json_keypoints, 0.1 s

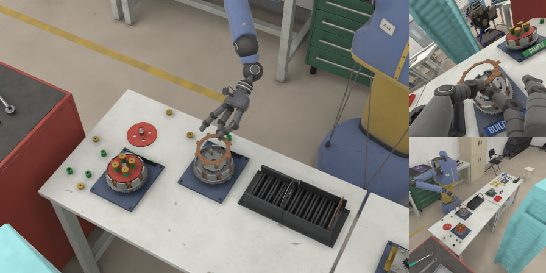R 896 -230 167, 87 22 -44, -3 -86 -50, 32, tips 0 4 170, 15 103 172, -15 14 177. Base. Camera 1785 642 1749, -42 -45 -79, -71 71 -3
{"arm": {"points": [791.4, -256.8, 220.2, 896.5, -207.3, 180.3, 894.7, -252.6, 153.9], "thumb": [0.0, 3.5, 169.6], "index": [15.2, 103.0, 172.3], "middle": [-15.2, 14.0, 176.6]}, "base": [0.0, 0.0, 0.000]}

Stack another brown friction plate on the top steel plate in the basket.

{"arm": {"points": [794.3, -255.8, 220.0, 897.9, -212.6, 173.6, 896.3, -245.5, 154.8], "thumb": [0.0, 10.1, 166.2], "index": [15.2, 103.1, 172.2], "middle": [-15.2, -2.9, 168.6]}, "base": [0.0, 0.1, 0.001]}
